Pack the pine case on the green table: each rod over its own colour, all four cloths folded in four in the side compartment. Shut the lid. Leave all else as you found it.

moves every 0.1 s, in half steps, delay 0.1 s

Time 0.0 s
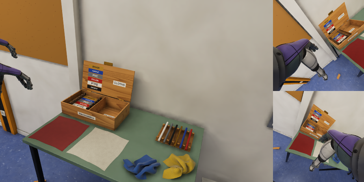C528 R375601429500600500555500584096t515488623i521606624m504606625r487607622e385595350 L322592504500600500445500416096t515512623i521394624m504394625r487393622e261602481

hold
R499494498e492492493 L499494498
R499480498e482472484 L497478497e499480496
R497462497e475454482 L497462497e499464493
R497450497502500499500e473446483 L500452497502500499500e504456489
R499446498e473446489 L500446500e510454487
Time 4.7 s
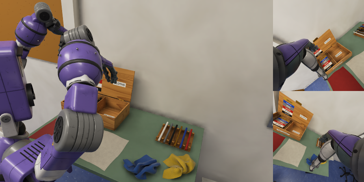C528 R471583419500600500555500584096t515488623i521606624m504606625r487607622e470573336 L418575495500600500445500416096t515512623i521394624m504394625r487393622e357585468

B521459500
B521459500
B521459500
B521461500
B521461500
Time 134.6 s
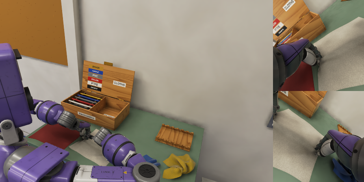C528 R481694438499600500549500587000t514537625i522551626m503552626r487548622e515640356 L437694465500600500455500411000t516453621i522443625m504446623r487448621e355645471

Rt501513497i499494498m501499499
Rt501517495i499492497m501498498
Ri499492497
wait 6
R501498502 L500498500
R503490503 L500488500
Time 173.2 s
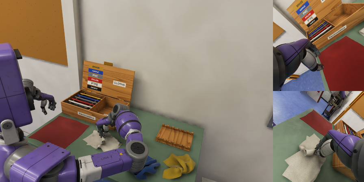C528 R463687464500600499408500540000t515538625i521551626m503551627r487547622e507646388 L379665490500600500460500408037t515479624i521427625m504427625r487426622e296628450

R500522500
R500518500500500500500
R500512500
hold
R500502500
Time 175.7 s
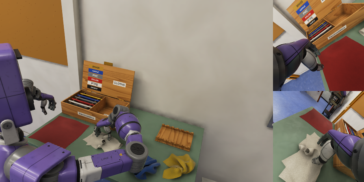C528 R463688465500600500409500540060t515509624i521584626m504584625r488585622e507647388 L379665490500600500460500408037t515479624i521427625m504427625r487426622e296628450

R508488519
R509492521
R507494518e494490512
R506496511
R502498506
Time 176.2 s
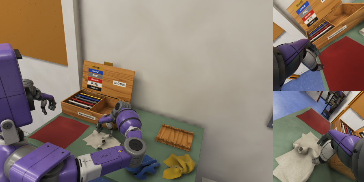C528 R465686470500600500409500540060t515509624i521584626m504584625r488585622e505645392 L379665490500600500460500408037t515479624i521427625m504427625r487426622e296628450

hold
hold
hold
R501506502
R501512502
R501514502
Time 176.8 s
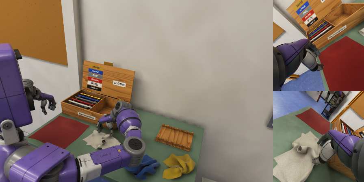C528 R465686471500600500409500540060t515509624i521584626m504584625r488585622e505645393 L379665490500600500460500408037t515479624i521427625m504427625r487426622e296628450

R501514502
R503516503
R503516503502500499500
R501514502
R501514502
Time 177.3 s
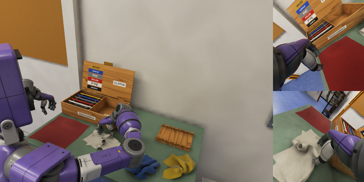C528 R466690471500600500409500540060t515509624i521584626m504584625r488585622e504647393 L379665490500600500460500408037t515479624i521427625m504427625r487426622e296628450

hold
hold
hold
R500502500
R500504500
R500508500
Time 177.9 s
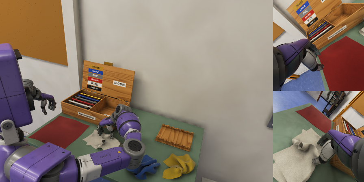C528 R466692471501600501409500540060t515509624i521584626m504584625r488585622e504648393 L379665490500600500460500408037t515479624i521427625m504427625r487426622e296628450

R500508500
R500508500
R500508500
R500508500
R500508500
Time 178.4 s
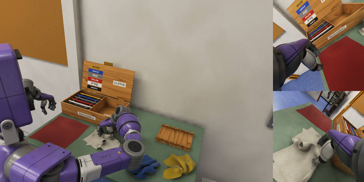C528 R466694472500600501409500540060t515509624i521584626m504584625r488585622e504649393 L379665490500600500460500408037t515479624i521427625m504427625r487426622e296628450

Rm500501500
R502508499
hold
Ri499501499
Rt501501500
Rt500505500i500495500m500496500r500495500
R500508500
Rt500505500i500494500r500495500
Rt500505500i500495500m500495500r500495500
Ri500495500r500495500
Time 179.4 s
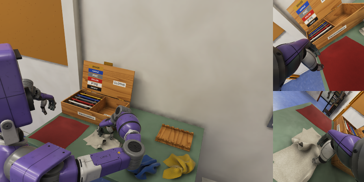C528 R466694472500600501409500540055t515511624i521581625m504581625r488580622e504649393 L379665490500600500460500408037t515479624i521427625m504427625r487426622e296628450

Rt500505500i500495500m500496500r500495500
Rt501505500i500495500m500496500r500495500
Rt501505500i500495500m500496500r500495500
Rt501505500i500495500m500496500r500495500
Rt500505500i500495500m500496500r500495500
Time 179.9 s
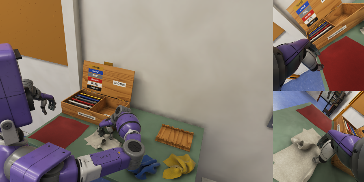C528 R466694472500600501409500540046t515514624i521575625m504575625r488572622e504649393 L379665490500600500460500408037t515479624i521427625m504427625r487426622e296628450

R502508499t500505500i500495500m500496500r500495500
Rt500506500i500495500m500496500r500495500
Ri500495500m500496501r500495500
Rt500506500i500495500m500496501r500495500
Rt501506500i500495500m500496500r500495500
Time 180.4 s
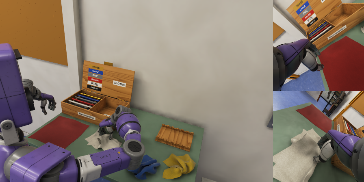C528 R466694472500600501409500540037t514518625i521570625m504569625r488565622e504649393 L379665490500600500460500408037t515479624i521427625m504427625r487426622e296628450

R502508499t500506500i500495500m500495500r500495500
Rt500507500i500494500m500495500r500495500
Rt500507500i500494500m500495500r500494500
Rt501508500i500494500m500495500r500494500
Rt501508500i500493500m500495500r500494500
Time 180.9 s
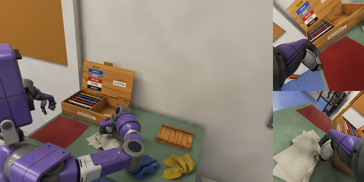C528 R466694472501600501409500540025t514523625i521563626m504562625r488557622e504649393 L379665490500600500460500408037t515479624i521427625m504427625r487426622e296628450

R500508500t501509499i500493499m500495500r500494500
Rt500509499i500492499m500495500r500494500
R502508499t500509499i500492499m500495500
Rt500504499m500494499r500497499
Ri500493499m500494499
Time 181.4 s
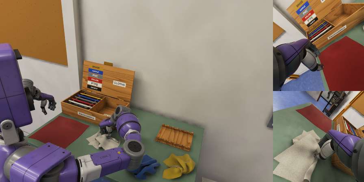C528 R466694471501600501409500540011t514529625i521555626m504555626r487549622e504649393 L379665490500600500460500408037t515479624i521427625m504427625r487426622e296628450

Ri500493498m500494499
Rm500494499
Rt501507499i500497499m500499499
Rt501512498i500497499m500499499
Rt501515496i499495498m500498498
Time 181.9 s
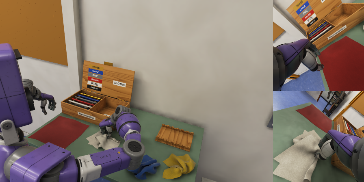C528 R466694472501600501409500540005t515529625i521549625m504550626r487547621e504649393 L379665490500600500460500408037t515479624i521427625m504427625r487426622e296628450

R500508500t501514496
Ri499493497m500496498
R500508500i500493498
hold
hold
Rt501512497
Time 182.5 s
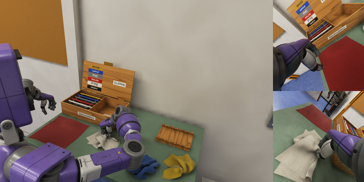C528 R466694471501600501409500540002t515533624i521549625m504551625r487547621e504649393 L379665490500600500460500408037t515479624i521427625m504427625r487426622e296628450

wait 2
R500502500
R500496500t501513496m501495498
R500490500i499493497
R500486500500500503500
R500486500
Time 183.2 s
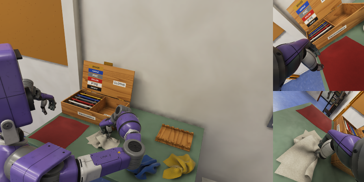C528 R466693471501600500409501540001t515534624i522549625m504551626r487547621e504648393 L379665490500600500460500408037t515479624i521427625m504427625r487426622e296628450

R500486500m500495498
R500484500
R500482500
R500480500
R500478500
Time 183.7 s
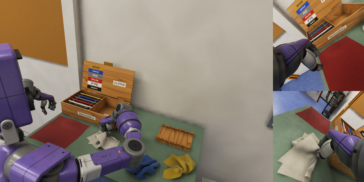C528 R466689471500600500409500540001t515534624i522549625m504551626r487547621e504647393 L379665490500600500460500408037t515479624i521427625m504427625r487426622e296628450

R500476500
R500476500
R501476502
R501478502
R500486500
